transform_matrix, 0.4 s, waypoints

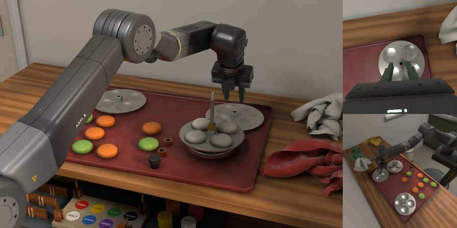R 413 758 84, 7 39 -92, 98 -18 0, 36. Base. Camera 502 -521 702, -19 86 -47, 98 21 -1
matrix: 0.168 0.983 0.070 0.413 0.903 -0.182 0.389 0.758 0.395 -0.002 -0.918 0.084; gripper: 0.036
base: 0.000 0.000 0.000

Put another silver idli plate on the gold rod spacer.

matrix: 0.081 0.996 0.041 0.418 0.902 -0.091 0.422 0.763 0.424 0.003 -0.906 0.070
base: -0.001 0.000 0.000
